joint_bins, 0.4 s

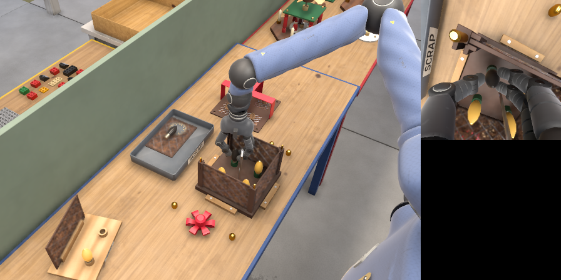R joints 117 49 -127 115 -69 9 -57, 686 -338 85, -1 0 -100, -89 -46 1, 20, tips 0 -22 177, 15 21 179, -15 20 179. Torso joints 636. Base. Camera 172 504 1161, 41 -56 -72, -79 -61 2

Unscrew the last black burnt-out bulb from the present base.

125 129 131 127 127 127 155 45 128 125 128 128 131 128 128 132 128 128 128 128 128
